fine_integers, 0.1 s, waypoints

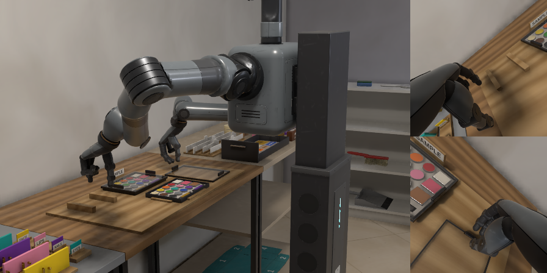R 578 -261 60, -30 -2 -95, 95 4 -30, 16, tips 17 30 124, 25 63 124, 6 63 124, -13 40 67. L 480 289 133, 0 -1 -100, -100 -2 0, 47, tips 17 -4 124, 27 -89 125, 6 -44 75, -13 -40 67. Base. Camera -609 1496 611, 50 -84 -21, -86 -51 -1
57793,-26096,6043,-20139,-21119,3338,1609,1682,3046,12375,2500,6335,12429,560,6275,12417,-1310,4019,6675,47987,28852,13321,22377,-22016,120,4655,1713,-353,12385,2744,-8946,12545,560,-4371,7501,-1309,-4015,6678,0,0,0

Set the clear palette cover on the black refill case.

57742,-26016,6073,-20138,-21117,3344,1612,1693,3053,12378,2491,6342,12427,560,6282,12414,-1338,4016,6580,48443,30049,12921,23135,-21285,58,4712,1724,-342,12379,2768,-8896,12541,560,-4372,7512,-1320,-4008,6666,8,0,-3
